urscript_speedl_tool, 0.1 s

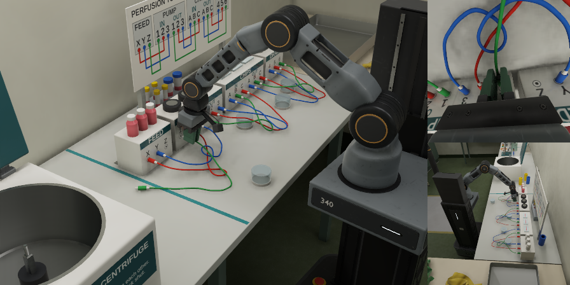R -84 848 1408, -14 99 9, -56 0 -83, 11. Base. Camera 903, -1 53 85, 100 2 0

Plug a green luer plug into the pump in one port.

speedl(in_tool([-0.031, -0.003, 0.003, 0.00, 0.00, 0.00]), a=5)
rq_move(255)
set_base([0.000, 0.000, 0.00])
